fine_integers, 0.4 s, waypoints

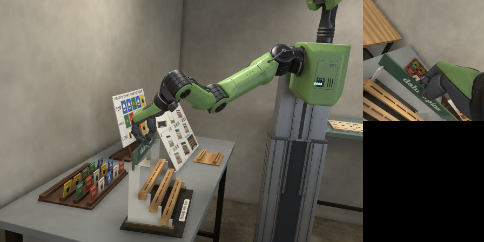R 444 -642 243, -23 3 -97, -4 -100 -2, 0, tips 16 41 124, 21 54 125, 5 54 124, -13 58 122. Base. Camera 1413 -461 552, -97 -7 -23, -8 99 7
44446,-64208,24257,-30942,628,3657,0,1565,4085,12405,2144,5393,12452,480,5399,12438,-1276,5776,12155,0,0,0

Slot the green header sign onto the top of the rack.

44424,-64262,23191,-30947,646,3676,7,1612,6635,11173,2052,3923,11743,498,4344,11840,-1277,5770,12157,2,0,-1
